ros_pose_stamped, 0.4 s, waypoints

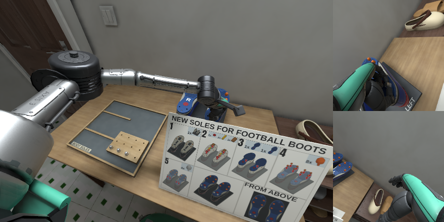R 481 -334 551, 0 0 -100, 100 0 0, 96, tips 15 -12 123, 21 106 124, 4 106 125, -13 107 122, -28 104 102. L 539 -29 133, 0 0 -100, -87 49 0, 4, tips 18 -33 106, 18 -60 108, 6 -44 68, -10 -40 61, -21 -40 55. Base. Head 20 39. Camera 129 30 554, 66 27 -71, 34 -94 -4
right_pose: {position: {x: 0.4813, y: -0.3345, z: 0.5508}, orientation: {x: -0.706, y: -0.708, z: 0.001, w: 0.002}}
right_gripper: {position: 0.0960}
right_thumb: {thumb_x: 0.0149, thumb_y: -0.0120, thumb_z: 0.1231}
right_index: {index_x: 0.0211, index_y: 0.1056, index_z: 0.1242}
right_middle: {middle_x: 0.0040, middle_y: 0.1063, middle_z: 0.1253}
right_ring: {ring_x: -0.0125, ring_y: 0.1067, ring_z: 0.1216}
right_little: {little_x: -0.0281, little_y: 0.1044, little_z: 0.1022}
left_pose: {position: {x: 0.5394, y: -0.0286, z: 0.1326}, orientation: {x: 0.503, y: -0.865, z: -0.003, w: 0.000}}
left_gripper: {position: 0.0035}
left_thumb: {thumb_x: 0.0176, thumb_y: -0.0330, thumb_z: 0.1062}
left_index: {index_x: 0.0181, index_y: -0.0595, index_z: 0.1080}
left_middle: {middle_x: 0.0064, middle_y: -0.0436, middle_z: 0.0682}
left_ring: {ring_x: -0.0098, ring_y: -0.0401, ring_z: 0.0606}
left_little: {little_x: -0.0209, little_y: -0.0399, little_z: 0.0548}
base: {forward: 0.0000, left: 0.0000, turn_left: 0.000}
head: {pan: 0.349, tilt: 0.681}

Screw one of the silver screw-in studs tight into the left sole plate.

right_pose: {position: {x: 0.4805, y: -0.3348, z: 0.5510}, orientation: {x: -0.706, y: -0.708, z: 0.001, w: 0.002}}
left_pose: {position: {x: 0.5388, y: -0.0292, z: 0.1322}, orientation: {x: 0.214, y: -0.977, z: -0.002, w: 0.002}}
left_gripper: {position: 0.0000}
left_thumb: {thumb_x: 0.0188, thumb_y: -0.0422, thumb_z: 0.1018}
left_index: {index_x: 0.0202, index_y: -0.0481, index_z: 0.1025}
left_middle: {middle_x: 0.0064, middle_y: -0.0436, middle_z: 0.0644}
left_ring: {ring_x: -0.0097, ring_y: -0.0410, ring_z: 0.0568}
left_little: {little_x: -0.0212, little_y: -0.0407, little_z: 0.0522}
